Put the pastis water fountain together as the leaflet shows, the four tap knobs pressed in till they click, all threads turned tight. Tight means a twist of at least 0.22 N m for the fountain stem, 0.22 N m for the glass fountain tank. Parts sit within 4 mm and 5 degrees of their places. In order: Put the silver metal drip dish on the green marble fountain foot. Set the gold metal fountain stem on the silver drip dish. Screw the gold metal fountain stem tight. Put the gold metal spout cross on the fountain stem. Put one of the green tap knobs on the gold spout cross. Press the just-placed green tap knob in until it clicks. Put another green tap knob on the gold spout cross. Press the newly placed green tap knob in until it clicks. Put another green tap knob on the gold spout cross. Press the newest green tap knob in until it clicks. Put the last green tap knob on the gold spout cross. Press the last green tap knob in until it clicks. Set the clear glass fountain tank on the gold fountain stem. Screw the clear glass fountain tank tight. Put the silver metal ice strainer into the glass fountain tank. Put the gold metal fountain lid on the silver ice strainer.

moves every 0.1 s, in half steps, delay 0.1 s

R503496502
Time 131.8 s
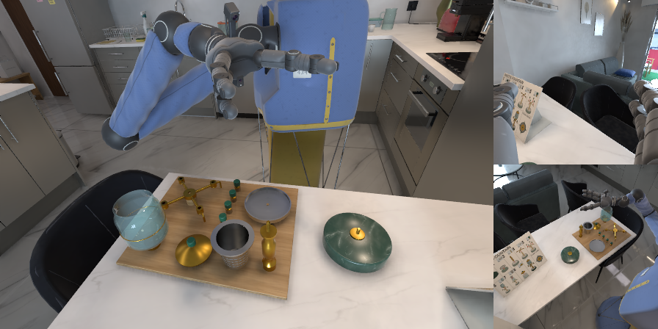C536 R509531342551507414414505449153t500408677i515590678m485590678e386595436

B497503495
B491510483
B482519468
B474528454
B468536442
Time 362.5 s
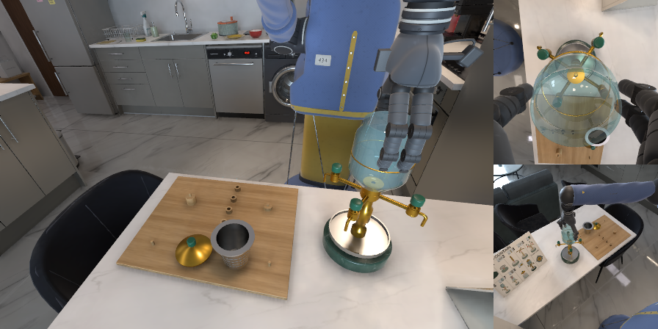C536 R559563348500600500485500401115t500431677i515567678m485567678e506470445

R502498501500396500500
R502496501500394500500e526472515
R502498501500394500500
R504498501500394500500
R504498501500392500500e532470517
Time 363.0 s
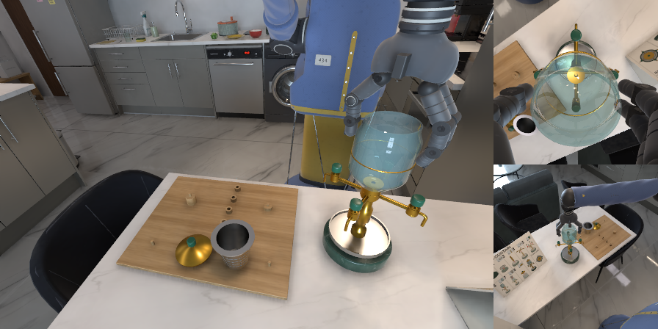C536 R559562349500600500574500433115t500430677i515567678m485567678e512461450

R503498502500392500500
R503496502500394500500
R502496501500394500500e534474519
R502498501500394500500
R502496501498392499500
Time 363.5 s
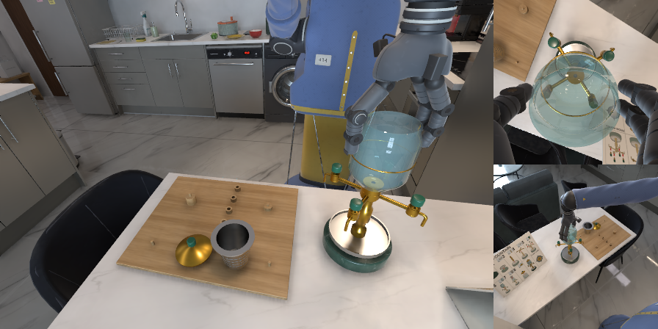C536 R559562348500600501596500528115t500430677i515567678m485567678e521453456

R503498500498392499500e535478517
R503498502500394500500
R503496502500422500500
R502496501498466499500
R502498501498492499500
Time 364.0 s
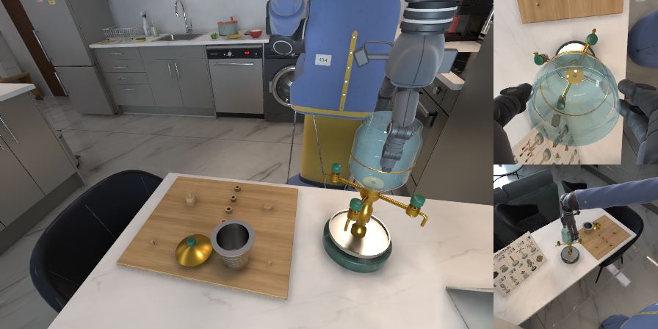C536 R559562349500600501534500594115t500430677i515567678m485567678e531446462

hold
hold
Rt500503500i500499500
Rt500511500i500491500m500491500
Rt500513500i500488500m500489500
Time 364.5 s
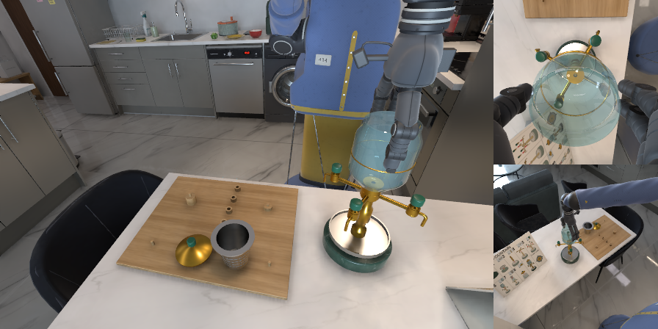C536 R559562349500600500531500595114t500431677i515567678m485567678e530446462

Rt500506500i500489500m500489500
Rt500502500i500500501m500501500
Rt500508501i500495501m500497501
Rt500516501i500490501m500492501
R502498501500530500500i500490500
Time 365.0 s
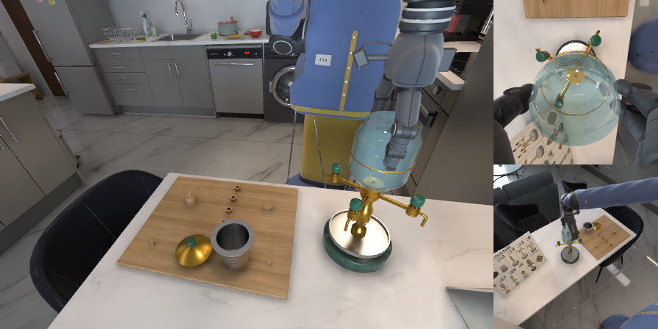C536 R559562348500600500531500595103t500436677i515561679m485561678e530446462

R503498502500574500500t500519499i500486499m500488499
R503498502500602500500
R502498501500610500500e468532473
R502498501500600500500m500489500
R503498502502582501500
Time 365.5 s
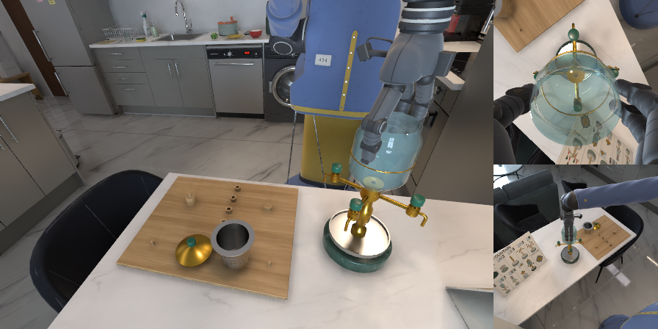C536 R559562348500600499584500555101t500437677i515561678m485560678e523450458

R503498502502572501500
R503498502500568500500
R505498504500558500500e485522483
R505498504500542500500
R505498504500532500500
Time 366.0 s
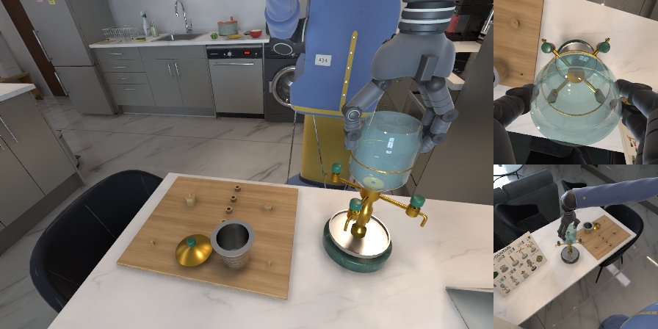C536 R559562348500600500599500489101t500438677i515561678m485560678e517456454

R503498502500528500500
R503498502501530498500
R505496504500530500500
R505496504500528500500
R505498504500528500500e500512490
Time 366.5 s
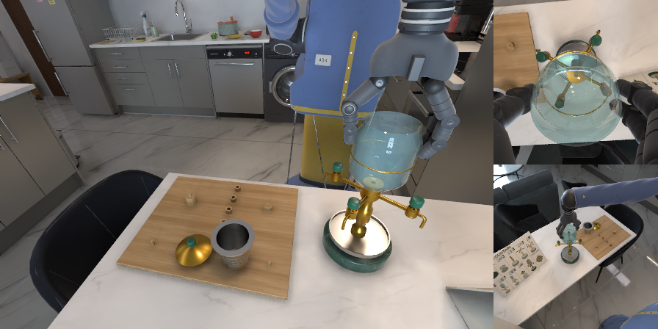C536 R559562348500600500592500460101t500438677i515561678m485560678e514459452

R505498504500530500500
R505496504500530500500
R505496504500530500500
R505498504500530500500
R505496504500524500500
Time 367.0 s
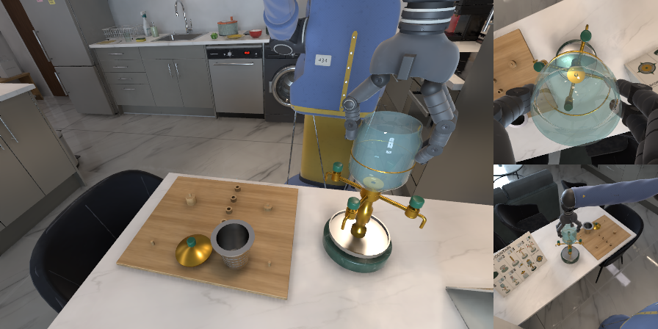C536 R559562348500600500577500437101t500438677i515561678m485561678e512461451

R506496502500516500500
R506496502500512500500
R503498502500496500500
hold
hold
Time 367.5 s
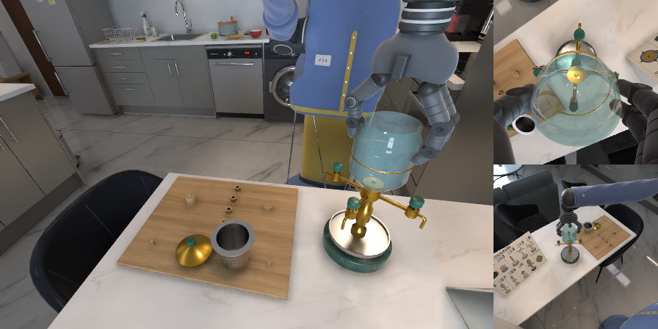C536 R559563348500600500570500428101t500438677i515561678m485561678e511462450

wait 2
Rt500509500i500492500m500493500
Rt500501500i500499500m500499500
Rt500499500i500501500m500501500
Rt500497500i500502500m500503500
Rt500497500i500503500m500504500
Rt500493500i500507500m500507500
Rt500490500i500509500m500509500
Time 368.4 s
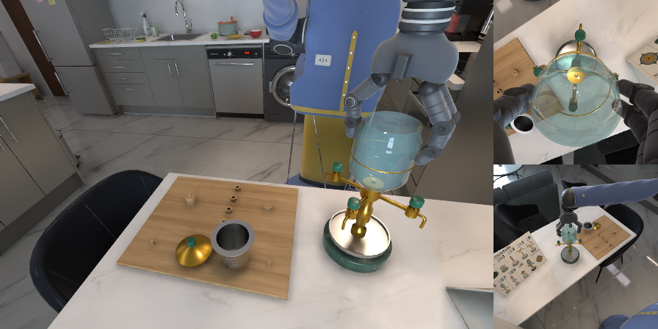C536 R559562349500600500570500429108t500434676i515565678m485565678e511462450

Rt500493500
hold
Ri500501500m500501500
hold
hold
R502488501
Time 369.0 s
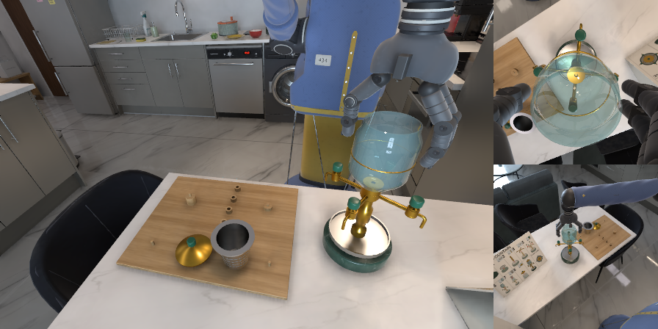C536 R559563348500600500571500429124t500426677i515572678m485572678e511462450

R502472501
R504456501
R504444501e531476512
R503438502496492502500e534464524
R499434504490476503500e517456536
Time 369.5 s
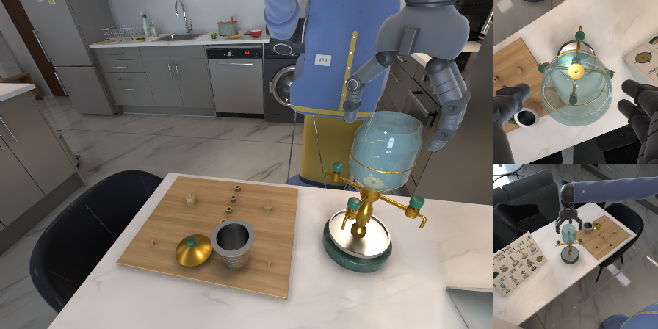C536 R559553348500600499571500430124t500426677i515572678m485572678e515458452

R494440508484460505500
R487448510472450506500
R485460513464446510500
R482466516459448511500
R484472518456450514500
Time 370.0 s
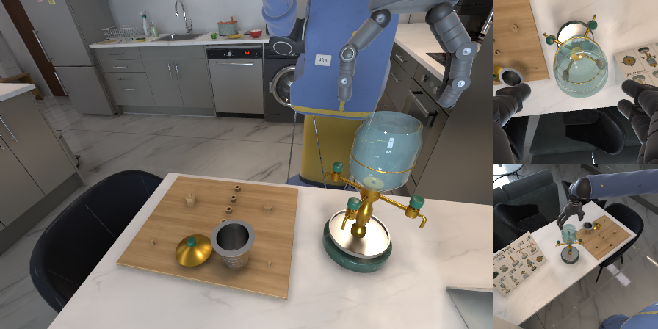C536 R555539350497597476594494465124t500426677i515572678m485572678e507446468

R481476518455450518500e424472578
R481480518457452522500e437474575
R477486520459454526500e439482569
R471490521463454532500e444486563
R467494523466454537500e453490557
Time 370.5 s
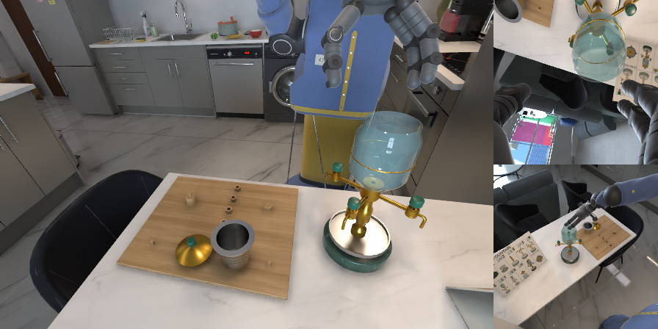C536 R549534354498580440599510510124t500426677i515572678m485572678e489437488

R462500523474454540500e450500545
R460504522483456545500e439518526
R456510521492456549500e435528512
R454516520498458552500e452520513
R454518520501458554500e451526508
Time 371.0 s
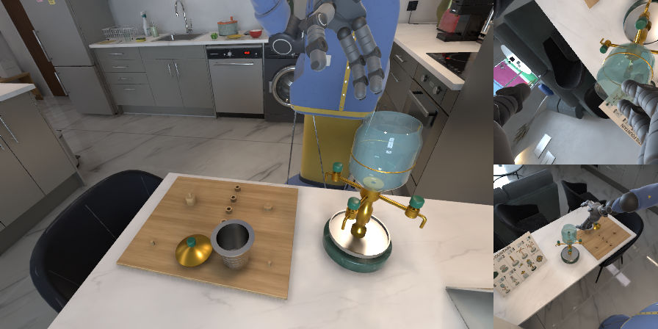C536 R537535359497567426574551544124t500426677i515572678m485572678e475438499

R454522520502458552500e454526507
R451532518505460552500e465518509
R449536513504460554500e454532500
R450542512505458555500e452538496
R445548508507458553500e451540495
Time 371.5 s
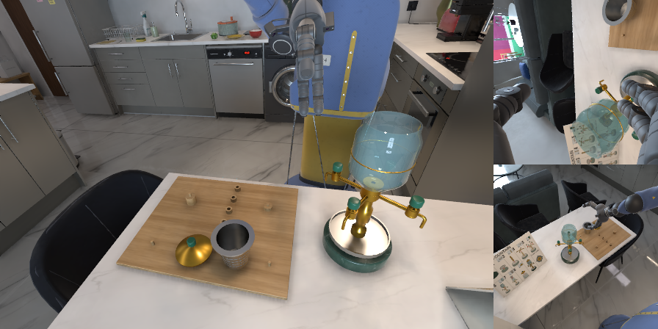C536 R523544363492567426519574565124t500426677i515572678m485572678e464444502

R448550505508460552500e451544488
R449556503513460551500e465540483
R450562499515460552500e464548475
R452564493518460552500e473546469
R453570489518460552500e478546463
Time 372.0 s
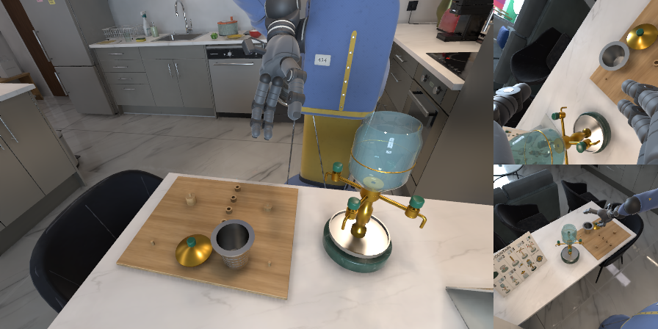C536 R508560364487570430458560568124t500426677i515572678m485572678e453455499

R454574484516460551500e475554458
R454578482513460551500e469566455
R454584477512458550500e467574454
R458588470509458550500e477566454
R460590466506460548500e492552455
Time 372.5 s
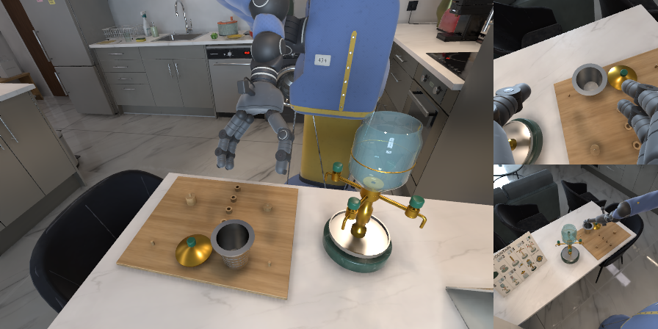C536 R494582358480572434415520548124t500426677i515572678m485572678e447469488

R467586467502464542500e485560461
R476570469500470536500e466582469
R483550476499478524500e459582481
R492522491499490512500e473550492
R500500500e488518499
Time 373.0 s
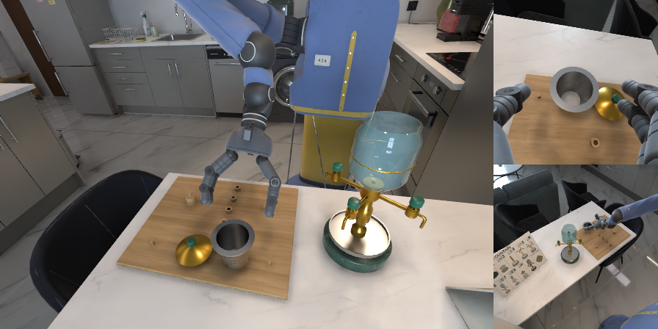C536 R486601350476567430403489523124t500426677i515572678m485572678e441486478

hold
hold
hold
hold
hold
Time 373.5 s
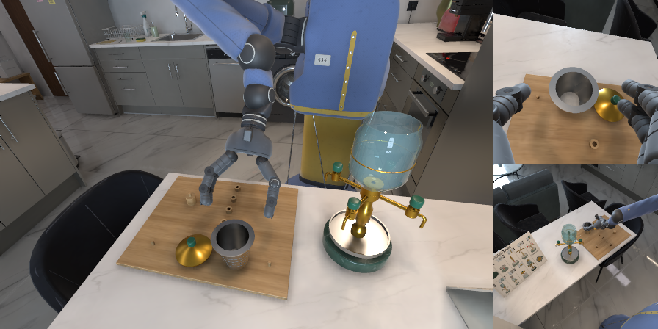C536 R486601350476567430403489523124t500426677i515572678m485572678e440488478

hold
hold
hold
R504496501
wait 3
R496516479t500506500i500494500m500495500e480550490
R489536459e478574476
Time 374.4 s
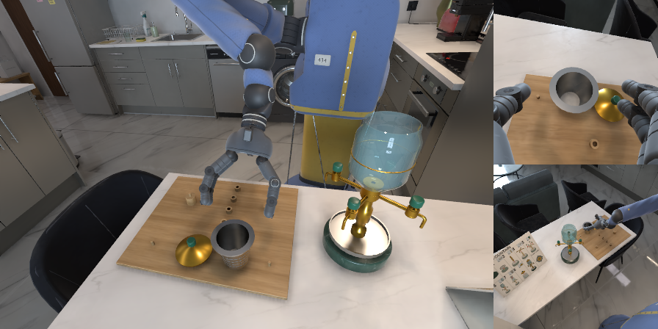C536 R486601350476567429403489523124t500426677i515572678m485572678e440488478

R486552456i500494500m500495500e487566472
R491546465m500496500e496546476
R496538479i500498500e499534482
R499526489t500502500e497528488
R501512496i500496500m500497500
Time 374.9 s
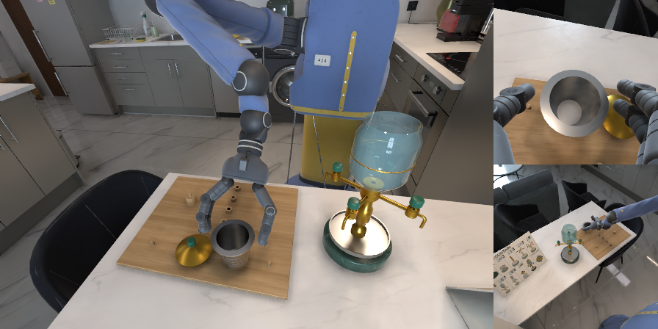C536 R483613340476567430403489523111t500432677i515566678m485566678e439501472

Rt500501500i500499500m500499500
hold
Rm500501500
Ri500501500
hold
hold
Rt500507500m500490500
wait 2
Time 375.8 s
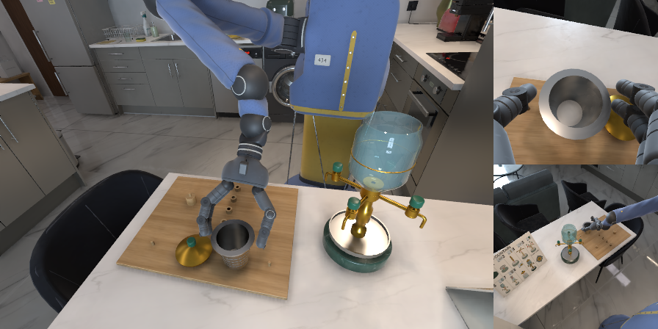C536 R483615340476567430403489523104t500437677i515564678m485561678e438503471

Rt500503500m500492500
Rt500506500m500489500
Rt500509499m500486499
Rt500512499m500485499
Rt500514499m500483499
Rt500515500
hold
